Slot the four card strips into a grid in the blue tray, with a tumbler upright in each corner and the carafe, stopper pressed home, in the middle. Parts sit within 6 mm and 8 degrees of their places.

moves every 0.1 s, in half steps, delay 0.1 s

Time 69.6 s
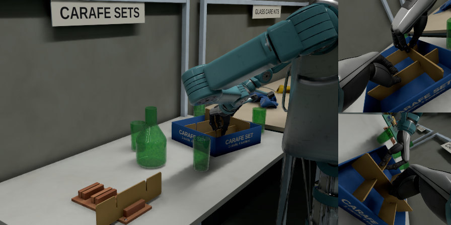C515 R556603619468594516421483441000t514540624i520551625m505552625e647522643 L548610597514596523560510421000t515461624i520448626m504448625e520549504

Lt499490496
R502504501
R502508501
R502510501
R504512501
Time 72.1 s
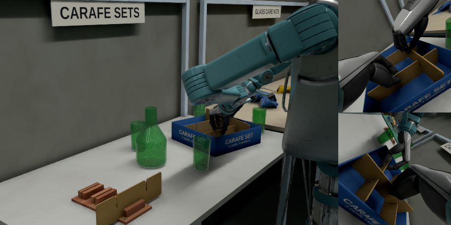C515 R557604619467593516422483440000t514540624i520551625m505552625e647523643 L548610597515596523559510420000t515461624i520449625m505449624e520549504

R505500505
R505502505
R508502506
hold
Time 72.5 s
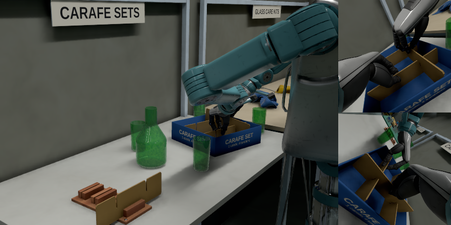C515 R557604620467593516422483440000t514540624i520552626m505553625e646521643 L548610597515596524559511420000t516460623i521448625m504449624e520549504

R508502506
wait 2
Rt503526488m500489494
hold
R503498503499502496500
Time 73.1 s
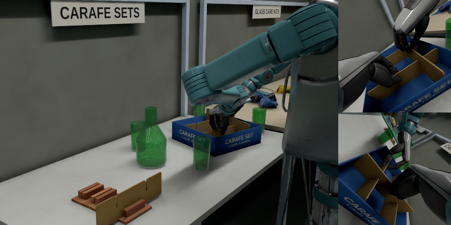C515 R557604620467593515422482440000t514541624i520552626m504553625e647521643 L548610597515596524559511420000t516460623i521448625m504449625e520549504

R503496503
R501494504497502495500 L497510497
R499492504
R499490502497502497500
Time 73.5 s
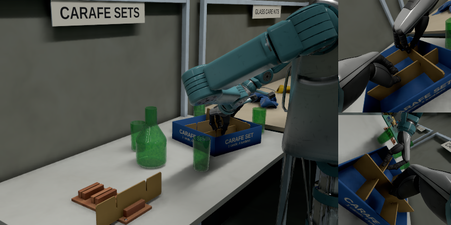C515 R558604620470594514421484441000t514540624i520552626m503553625e644518643 L548610597515596524559511420000t516460623i521448626m504449625e520549504

R499490502497502497500 L497510497
R497488503497502497500
R495488503499502496500
hold
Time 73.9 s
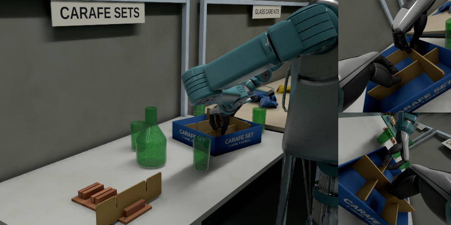C515 R557604620472595513420484442000t514540624i520552626m503553625e642515643 L548610597515596524559511420000t516460623i521448626m504449625e520549504

hold
hold
R499496502
R496500501t502526487m502489494
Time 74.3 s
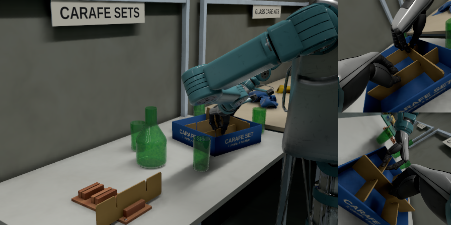C515 R557603620473596513420485442000t514540624i520552626m503553625e641514643 L548610597515596524559511420000t516460623i521448626m504449625e520549504

R496502501
R498504500
hold
R500504498
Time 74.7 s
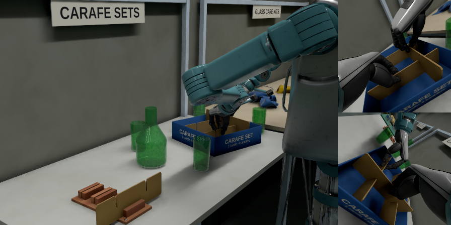C515 R557604620473595513419485443000t514540624i520551626m505552625e641515643 L548610597515596524559511420000t516460623i521448626m504448625e520549504

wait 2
Rt501521491i499485493m500493496 Lt501475488i498520490
Rt500507498i500495498m500497499
Rt500499500i500501500m500501500
Rt500499500i499501500m500501500
Rt500498500i499502500m500502500
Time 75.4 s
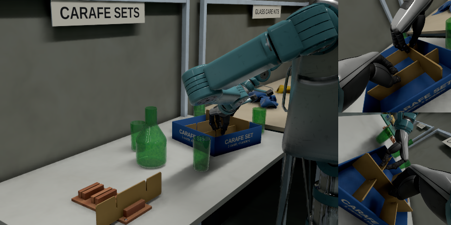C515 R557604620473595513419485443000t514538624i520553626m505554625e641516643 L548610597515596524559511420000t515460623i520448625m504448625e520549504

Rt500498500i500502500m500502500
Rt500494500i500509501m500506500
Rt501494500i501509499m500507500
Rt501496500i501507499m499505500
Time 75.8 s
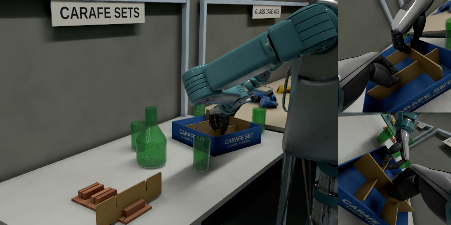C515 R557604620473595513419485443011t514533624i520559626m505559625e641516643 L548610597515596524559511420000t515460623i520448625m504448625e520549504

Ri501502499
R497500503
R489498513502498500500m499501500
R478494526504498499500
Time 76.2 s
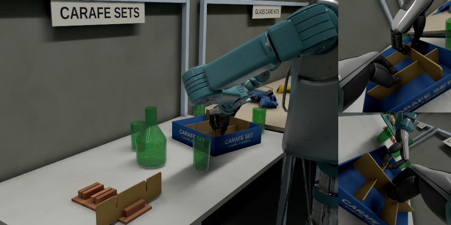C515 R556604620473596513420485443015t515532624i521562625m504561625e640515643 L548610597515596524559511420000t515460623i520448625m504448625e520549504

R469494541508498500500e435448485
R466498546510498500500e453476487
R466500547510498498500e467494490
R466500546510498498500e471500491
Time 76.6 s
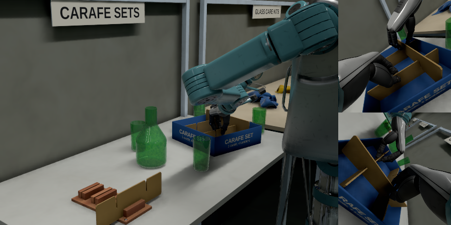C515 R550603629473595518421489440015t515532624i521562625m504562625e628506640 L548610597515596524559511420000t515460623i520448625m504448625e520549504

R470506536506498501500e475508492
R478510528504498501500e478512493
R487508515e491508496
R495504505e500506500 Lt500475488i499521489m501508496
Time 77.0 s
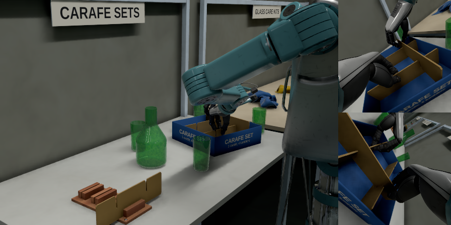C515 R545604636473594522422492438015t515532624i521562625m504562625e622507638 L548610597515596524559511420000t515460623i520448625m504448625e520549504

hold
hold
Rt501502500i500498500m500498500
Rt501504500i500496500m500496500
hold
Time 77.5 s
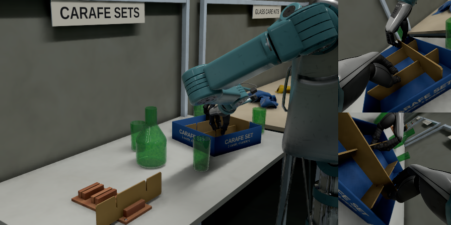C515 R544605636473594522422492438012t515533624i521560625m504560625e622508638 L548610597515596524559511420000t515460623i521448625m504448625e520549504

Rt500504500i500496500m500496500
Rt500503500i500496500m500496500
Rt500503500i500496500m500496500
Rt500502500i500495500m500496500
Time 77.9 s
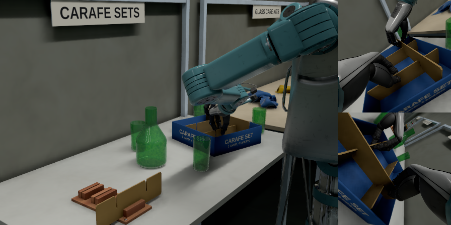C515 R544605636473594522422492438005t515536624i521556625m504556625e622508638 L548610597515596524559511420000t515460623i521448625m504448625e520549504

Rt500499500i500495500m500495500
Rt500502499i500499499m501500500
Rt501513495i499493496m501498498
Rt503524490i499487493m501495496
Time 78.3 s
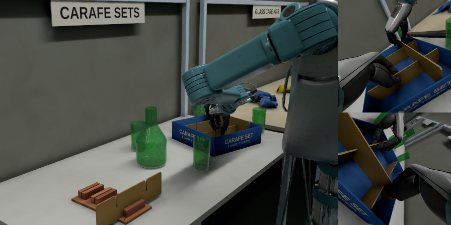C515 R544605636473594522422492438001t515537624i521552625m504553625e622508638 L548610597515596524559511420000t515460623i521448625m504448625e520549504

R500500502t503528487i499484492m500492496
R500500502t503526488
R502504501
R501506504i502483492m501492496
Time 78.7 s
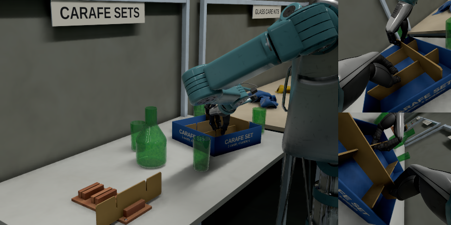C515 R545605636473594521422492438000t514540623i517552624m504553624e622508638 L548610597515596524559511420000t515460623i521448625m504448625e520549504

R501510504
R500510502
R502510500
R504510499i497484492
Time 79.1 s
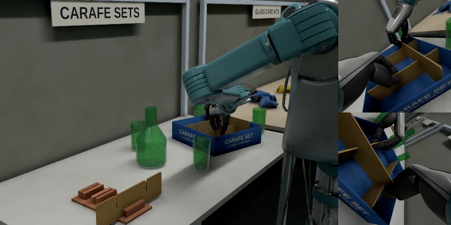C515 R544605637472594522422491438000t516540623i523552624m505553624e622509638 L548610597515596524559511420000t515460623i521448625m504448625e520549504

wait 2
R504512501
R505514503
R507516502
R507518502
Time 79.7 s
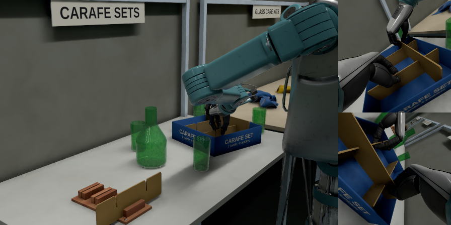C515 R545606637472594522422491438000t515541623i520552624m505553624e622509639 L548610597515596524559511420000t515460623i521448625m504448625e520549504

Re505518503
hold
hold
Rt504523489m500491495
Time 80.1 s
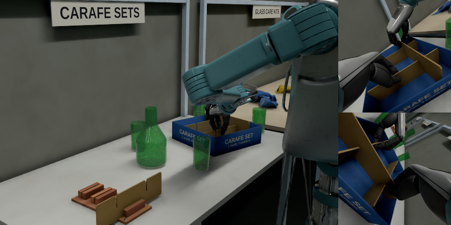C515 R545606637472594522422491438000t515541623i520552624m505553624e623510639 L548610597515596524559511420000t515460623i521448625m504448625e520549504

hold
R504514501 L500508498
R502508501503502497500 L500506498500500502500
R502504500 L501504498503500503500
R500502500503500497500 L501502498
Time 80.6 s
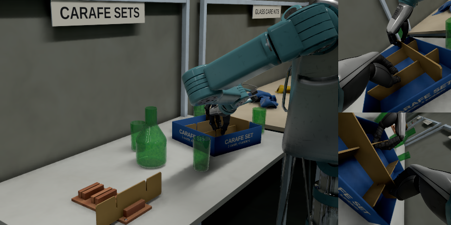C515 R545606637473593523421492439000t515541623i520552624m504553624e623510639 L548610597514596524559512420000t515460623i521448625m504448625e520549504

R500498500
R500494498503500497500
hold
hold
